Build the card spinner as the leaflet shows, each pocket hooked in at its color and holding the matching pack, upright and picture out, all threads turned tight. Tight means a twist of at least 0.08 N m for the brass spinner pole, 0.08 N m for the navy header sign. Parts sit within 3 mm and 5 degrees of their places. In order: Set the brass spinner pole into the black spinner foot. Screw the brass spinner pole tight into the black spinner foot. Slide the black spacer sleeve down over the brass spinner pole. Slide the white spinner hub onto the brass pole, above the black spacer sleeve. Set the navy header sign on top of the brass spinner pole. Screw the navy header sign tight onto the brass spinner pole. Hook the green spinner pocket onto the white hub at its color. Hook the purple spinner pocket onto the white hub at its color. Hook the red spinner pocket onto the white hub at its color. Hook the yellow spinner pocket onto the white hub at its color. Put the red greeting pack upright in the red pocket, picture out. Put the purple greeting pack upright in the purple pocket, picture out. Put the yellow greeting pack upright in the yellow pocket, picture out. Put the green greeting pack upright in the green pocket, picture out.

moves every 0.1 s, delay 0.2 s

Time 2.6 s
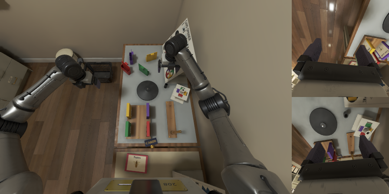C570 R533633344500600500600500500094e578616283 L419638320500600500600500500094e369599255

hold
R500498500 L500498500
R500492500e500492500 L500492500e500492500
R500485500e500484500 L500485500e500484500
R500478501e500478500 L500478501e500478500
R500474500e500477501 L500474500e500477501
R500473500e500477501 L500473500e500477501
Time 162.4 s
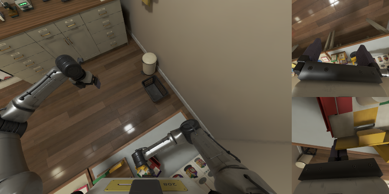C569 R496713218511599491438500422002e561646258 L417638320500600500600500501094e368599255

R501506499
R500508500
R500510500
R500510500499499499500
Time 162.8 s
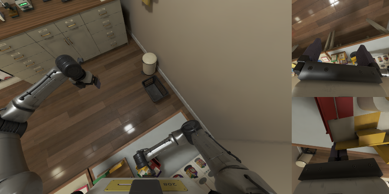C569 R497715217509599492437500422002e563646257 L417638320500600500600500501094e368599255

R501508499497499496500
R502506498496500495500
R502503498497500496500
hold
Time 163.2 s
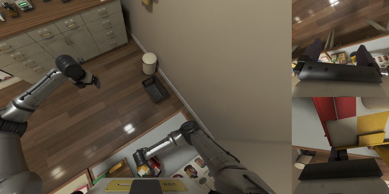C569 R497719217513599490438500422002e561647256 L417638320500600500600500501094e368599255

hold
hold
hold
R500500500500500500514
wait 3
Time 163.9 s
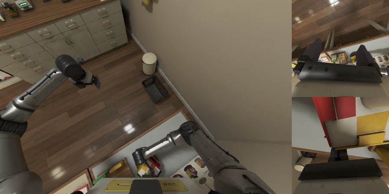C569 R497719217515598488438500422002e560647256 L417638320500600500600500501094e368599255

hold
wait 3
R498497502
R496492503
R493487506
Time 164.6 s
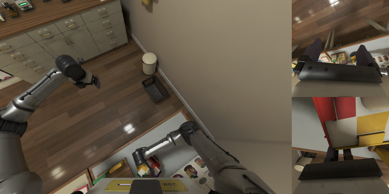C569 R497719217515598488438500422016e560647256 L417638320500600500600500501094e368599255

R492485507
R492486507
R494490504
R497495502
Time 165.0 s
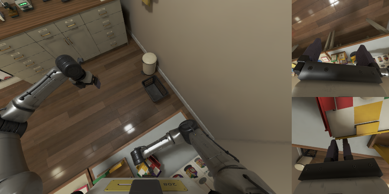C569 R495715219515598488438500422016e559646258 L417638320500600500600500501094e368599255

hold
hold
R500500500
R500499500
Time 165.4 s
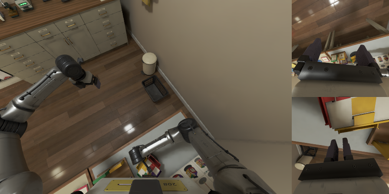C569 R493712220515598488438500422016e558645259 L417638320500600500600500501094e368599255

R500495500e502496497 L500495500e500495500
R500487500e502488497 L500487500e500487500
R500479500e501480499 L500478500e500479500
R500474500e500477501 L500474500e500476501
R500473500e500477502 L500473500e500476501
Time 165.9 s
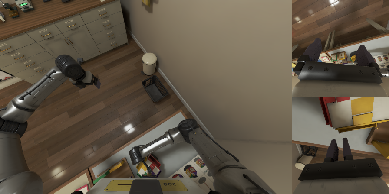C570 R495714214515598488438500422016e560648253 L419640314500600500600500502094e369601249

R500476500e500478501 L500476500e500478501
R500479500e500479500 L500479500e500479500
R500484500e500480498 L500484500e500480499
R500492500e500486498 L500492500e500487499
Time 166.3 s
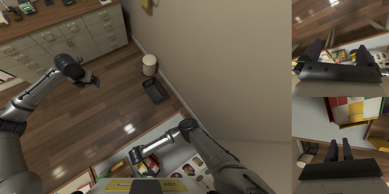C570 R497711219515598488437500422016e562646258 L421638320500600500600500501094e371600255

hold
hold
hold
hold
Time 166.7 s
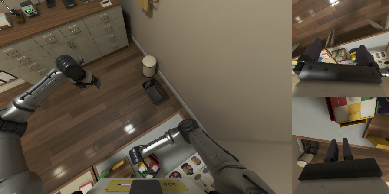C570 R497713222515598488437500422016e562646260 L421639322500600500600500501094e372599258

hold
B498503500
B494509500
B490517500
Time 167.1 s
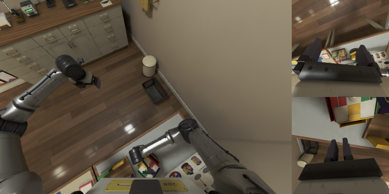C569 R493714219515598488438500422016e558648258 L417641320500600500600500501094e368601255

B486524501
B482530501
B478536501
B474543500
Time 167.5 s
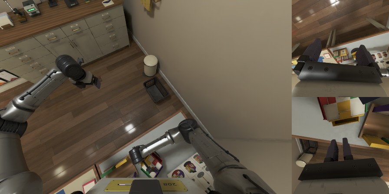C569 R493713218515598488437500422016e560647257 L418640319500600500600500501094e370600255

B471548501
B468552501
B466556501
B465560501
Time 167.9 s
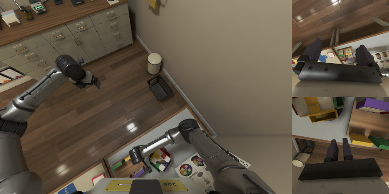C570 R493712216515598488437500422016e560645256 L417638317500600500600500501094e370599254

B463562501
B462563501
B462564501
B462564502
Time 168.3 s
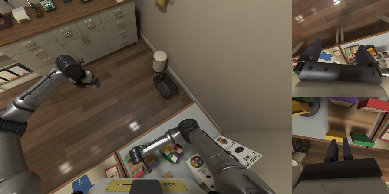C570 R486710212515598488437500422016e554643252 L410636312500600500600500501094e364597249

B463562502
B464561501
B465559501
B467556501
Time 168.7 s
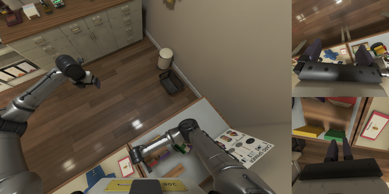C570 R489712215515598488437500422016e557645255 L413638316500600500600500500094e367599254

B470551501
B473546501
B476540501
B479535501
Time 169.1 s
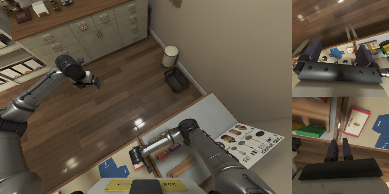C569 R493711218515598488437500422016e560645258 L417638319500600500600500501094e370598256

B484529500
B488522500
B491514500
B495506500
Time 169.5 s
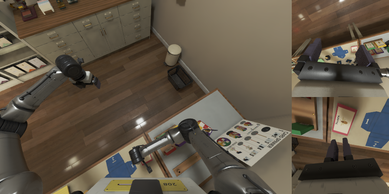C570 R493713219515598488437500422016e559646258 L417639319500600500600500501094e369600255

hold
hold
hold
hold
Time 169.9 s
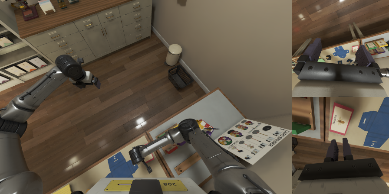C570 R495713218515598488438500421016e559646256 L418639317500600500600500502094e369600252

hold
R504501500501505501500
R510502500502510502500
R519505500503519503500
